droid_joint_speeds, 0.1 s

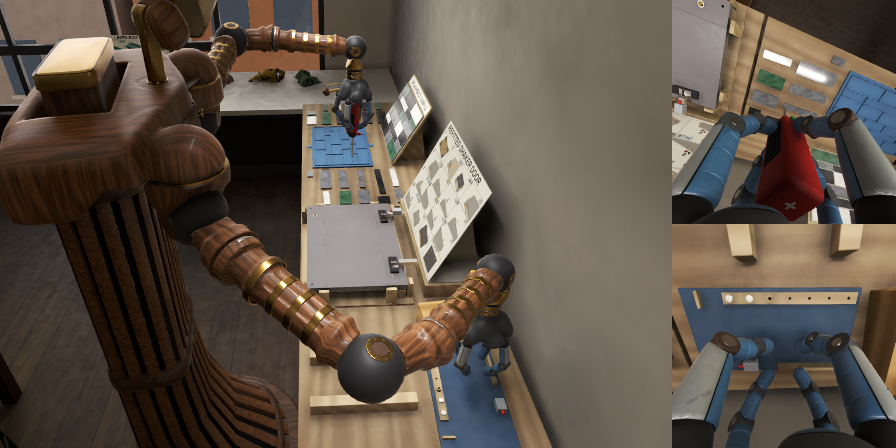R joints 58 77 -98 97 76 -84 7, 685 -353 92, -1 1 -100, 84 54 0, 49, tips 0 -34 179, 34 0 178, 0 34 179, -34 0 178. L joints 79 101 -97 91 100 -83 -24, 618 641 290, 0 1 -100, -83 56 1, 35, tips 0 30 176, 26 -1 176, -1 -24 176, -29 1 176. Torso joints 401. Base. Camera 181 -1121 1097, 17 80 -57, 98 -21 -1

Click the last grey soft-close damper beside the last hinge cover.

[0.01, 0.02, 0.05, -0.51, 0.08, 0.07, -0.52, 0.75, 0.000, 0.000, 0.000, 0.000, 0.000, 0.000, 0.000, 0.000, 0.000, 0.000, 0.000, 0.000, 0.00, 0.00, 0.00, 0.00, 0.00, 0.00, 0.00, 0.89, 0.000, 0.000, 0.000, 0.000, 0.000, 0.000, 0.000, 0.000, 0.000, 0.000, 0.000, 0.000, 0.003, 0.000, 0.000, 0.00]
